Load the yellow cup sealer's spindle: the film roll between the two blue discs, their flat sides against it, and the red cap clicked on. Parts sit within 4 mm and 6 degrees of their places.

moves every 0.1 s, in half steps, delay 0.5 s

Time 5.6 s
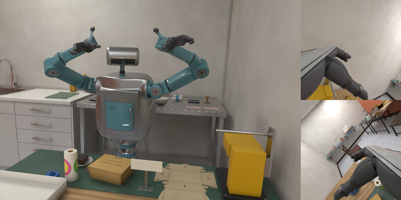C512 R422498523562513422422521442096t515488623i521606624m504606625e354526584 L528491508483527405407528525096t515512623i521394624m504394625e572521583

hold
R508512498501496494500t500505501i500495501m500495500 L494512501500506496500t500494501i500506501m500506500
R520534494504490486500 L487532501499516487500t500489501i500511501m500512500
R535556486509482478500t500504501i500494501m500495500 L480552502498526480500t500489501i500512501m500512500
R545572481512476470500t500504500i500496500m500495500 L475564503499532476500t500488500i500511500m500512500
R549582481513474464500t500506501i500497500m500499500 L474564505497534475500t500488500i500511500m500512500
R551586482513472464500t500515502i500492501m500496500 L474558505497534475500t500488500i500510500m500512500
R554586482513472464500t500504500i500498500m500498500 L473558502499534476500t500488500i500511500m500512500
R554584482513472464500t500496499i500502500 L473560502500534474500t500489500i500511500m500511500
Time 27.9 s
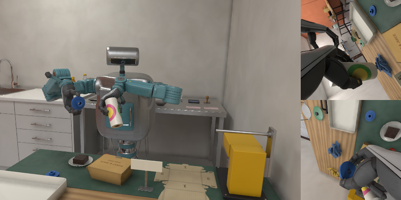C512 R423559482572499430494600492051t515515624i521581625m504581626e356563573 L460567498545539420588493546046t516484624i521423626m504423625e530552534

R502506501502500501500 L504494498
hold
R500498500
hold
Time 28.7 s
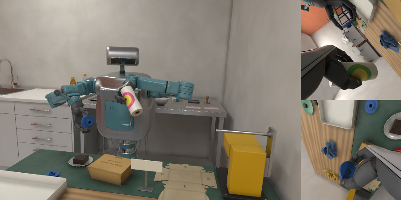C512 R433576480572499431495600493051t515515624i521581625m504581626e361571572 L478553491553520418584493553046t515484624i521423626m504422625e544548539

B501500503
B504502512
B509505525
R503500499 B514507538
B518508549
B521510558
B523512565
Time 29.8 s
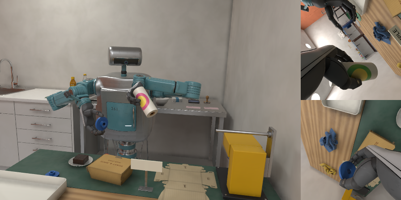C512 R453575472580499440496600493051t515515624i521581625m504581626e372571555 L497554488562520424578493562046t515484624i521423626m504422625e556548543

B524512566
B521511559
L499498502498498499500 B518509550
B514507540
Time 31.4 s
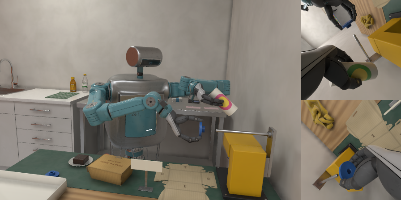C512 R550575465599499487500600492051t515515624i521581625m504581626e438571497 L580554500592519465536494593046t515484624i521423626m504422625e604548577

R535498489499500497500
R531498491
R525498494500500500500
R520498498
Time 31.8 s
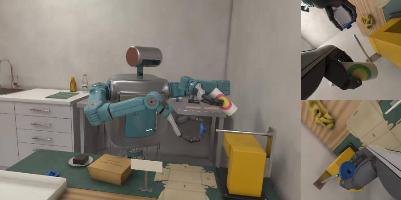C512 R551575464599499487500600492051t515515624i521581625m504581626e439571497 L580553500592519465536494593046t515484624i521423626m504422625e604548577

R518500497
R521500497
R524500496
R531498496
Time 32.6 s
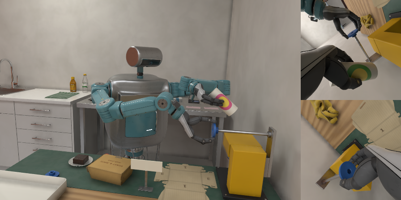C512 R563575461599499487500600492051t515515624i521581625m504581626e452568500 L580553500592519465536494593046t515484624i521423626m504422625e605548577

hold
hold
R501498498t501513498i500492499m500494499e498490499
R503498499t501500500i500499500m500499500e498486499
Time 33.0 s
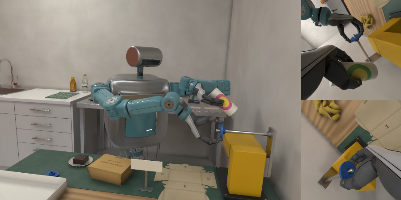C512 R569575460599499487500600492051t515515624i521581626m504581625e460565503 L580554501592519465536494593046t515484624i521423626m504422625e605548577

Rt500499500i500501500m500501500e498488499
Rt500498500i500501500m500501500
R497498501t500498500i500501500m500502500
R494500501t500497500i500502500m500502500
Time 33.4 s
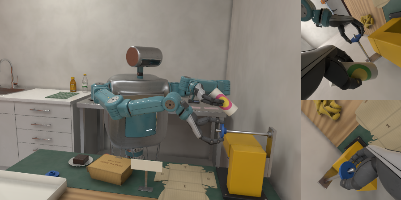C512 R570575460599499487500600492051t514515624i521581626m504581625e461565504 L580554500592519465536494593046t515484624i521423626m504422625e605548577

R476500504t500491500i500508500m501508500
R453502508t501490500i500511500m501510500
R434502511503504499500i500506500m501505500
R425502514508508498500i499500500m500500499
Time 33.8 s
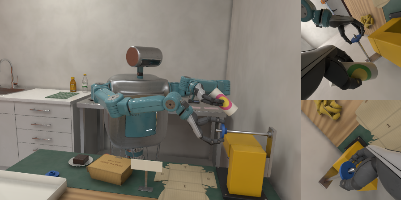C512 R570575460599499487500600491056t514513624i521584626m503584625e461563504 L580553500592519465536494593046t515484624i521423626m504422625e605548577

R417506516519518496500t500499500i500497500m500498500
R409508517530528493500i500498500
R408508518536534492500e412526494
R408510518537536490500
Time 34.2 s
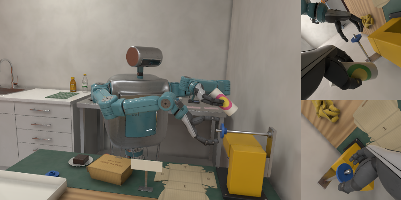C512 R563575461599498486500600492074t515504624i522594626m504593626e454564501 L580554501592519465536494593046t515484624i521423626m504422625e605548578

R409510517537536490500
R409510517537534490500
R409510517536534492500
R411510515536536492500 L497504501499500497500
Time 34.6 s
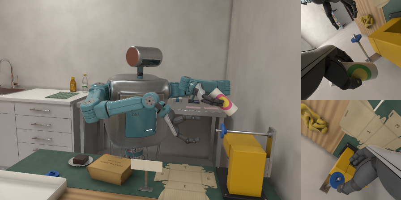C512 R545576464595498470504600507075t515502624i521592626m504592625e435568496 L580554500592519465536494593046t515484624i521423626m504422625e605548578

R412510513536536492500 L487524499496496491500
R412510513537536490500 L471548494491492480500
R412512513537536490500 L445556478486488470500
R414512513536534492500e432492526 L423556464484486462500
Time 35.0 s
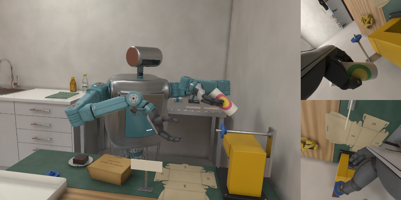C512 R525578467584503446516594531075t515502624i521591626m504592625e418573497 L580554500592519465536494593046t515484624i521423626m504422625e605548578

R423510511532532494500e439490526 L419546459483488463500
R431506509528528494500 L429532458485490467500e420562429
R434508511528526494500 L435528457485490467500e422592447
R425510510530530493500 L430532449484488464500e412592452
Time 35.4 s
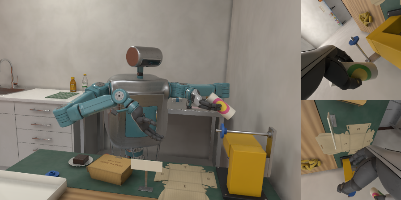C512 R505581469568515428533581548075t515502624i521591626m504592625e403575500 L576560500595508469532494595046t516484624i521423626m504423625e602551573

R416510509533534492500 L420530439483488463500e399580458
R412510509534536491500 L416528434486490470500e391574470
R414510510534536491500 L425524432491494480500e395566484
R413512512536534492500 L442522426e405556493
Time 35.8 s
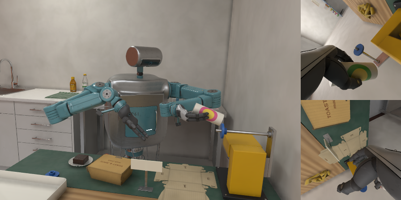C512 R488583471552529419549567556075t515502624i521591626m504592625e389574506 L560568491595480478522498598046t516484624i521423626m504423625e585560554

R412514509536534492500 L469518429e427540499
R413514507536536492500 L504510453e472520504
R412514509536536492500 L527500479e511504505
R412514509536536492500 L525498494501502498500e520498503
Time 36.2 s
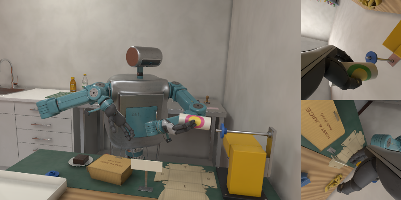C512 R469586473533547418567550555075t515502624i521591626m504592625e376571515 L543574478589456490513505599046t516484624i521423626m504423625e564579545

R411516506536534492500
R411518506536534492500
R411520506534536491500
R411522506534536491500
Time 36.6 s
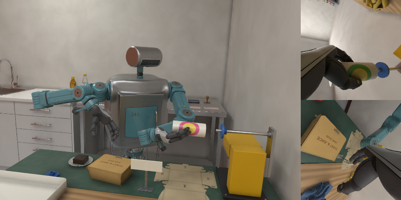C512 R449590475516566427583531546075t515502624i521591626m504592625e363563528 L539577466588454491513505599046t516484624i521423626m504423625e548588544

R411522506536536492500
R411526506536536492500
R414530505536534492500
R415536504536534492500e497498512
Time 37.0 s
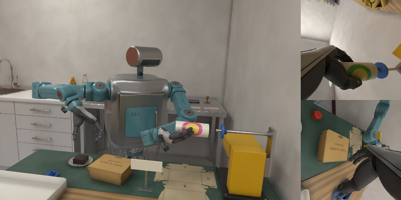C512 R430594477504583444595515529075t515502624i521591626m504592625e356554542 L541577466588454490513505599046t516484624i521423626m504423625e550587544

R420542504536536492500
R432552503533534492500
R447558502529528495500
R469554500518518497500 Lt501475495m500511497
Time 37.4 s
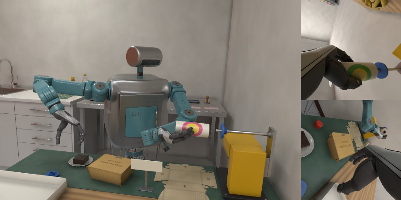C512 R411600479498595468600503505075t515502624i521591626m504592625e353547552 L541577466588454490513505599046t516484624i521423626m504423625e550587544

R488540500507508500500
R497520501502502501500 L500498500
hold
hold
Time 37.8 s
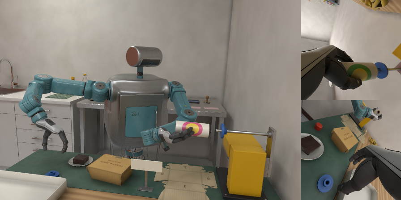C512 R395610481500600493598499480075t515502624i521591626m504592625e353546553 L541577466588454490513505599046t516484624i521423626m504423625e550587544

R500504500500500500500t500501500m500499500 L511496497499500502500
R500510500t500507500i500494500m500493500 L522494495501500503500
R500516500t500512500i500489500m500488500 L528496494
R500518500t500512500i500489500m500488500 L524498496
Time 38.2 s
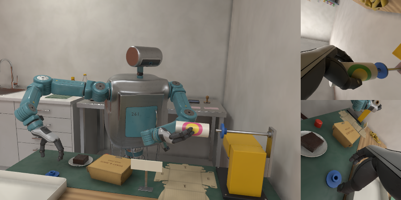C512 R392617481500600500597500474075t515502624i521591626m504592625e354548550 L541577466588454490513505599046t516485624i521423626m504423625e550587544

R499520502t500511500i500489500m500488500 L521498497
R499524502t500508500i500495500m500495500 L521498497
R500528500500502500500t500502500i500494500m500496500 L524498496
R500530500t500502500m500498500 L531500496
R499532502i500497499 L545500493
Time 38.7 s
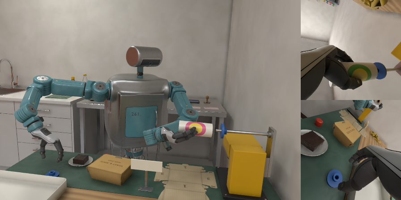C512 R392619481500600500597500474062t515508624i521585626m504585626e354549550 L545576465589455490513505599046t516485624i521423625m504423625e553587545

R500530500t501510499i500493499m500495499 L557498491
R500526500t500501500i500499500m500499500 L570498490
R500522500t500499500i500502500m500501500 L578500488
R500518500 L581498487
